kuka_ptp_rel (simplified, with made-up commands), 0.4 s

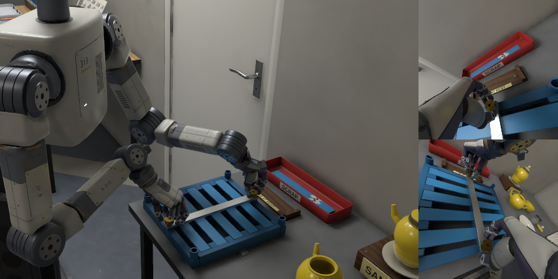R joints 0 8 -66 112 -29 -88 61, 309 54 820, 0 0 -100, 100 4 0, 35, tips 15 22 124, 24 71 125, 7 72 125, -10 40 65, -21 39 59. L joints 15 16 -27 94 -15 -94 77, 532 247 820, 0 0 -100, -58 -81 0, 19, tips 15 -28 124, 23 -62 125, 5 -62 124, -10 -41 58, -21 -41 52. Torso joints 787. Base. Camera 569 -1024 1663, -13 88 -47, 98 17 5

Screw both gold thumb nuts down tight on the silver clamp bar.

R: PTP_REL {A1 7.89, A2 9.67, A3 -1.93, A4 3.50, A5 21.36, A6 14.04, A7 -21.67}
L: PTP_REL {A1 -0.71, A2 18.55, A3 -5.43, A4 4.40, A5 29.00, A6 28.95, A7 -34.71}
L: GRIP(3.8)
L: SET_thumb({thumb_x -1.0, thumb_y 4.2, thumb_z 2.2})
L: SET_index({index_x 0.1, index_y -1.7, index_z 1.0})
L: SET_middle({middle_x 0.9, middle_y -1.9, middle_z 1.2})
L: SET_ring({ring_x -1.0, ring_y -0.7, ring_z -1.4})
L: SET_little({little_x -0.3, little_y -0.8, little_z -1.0})
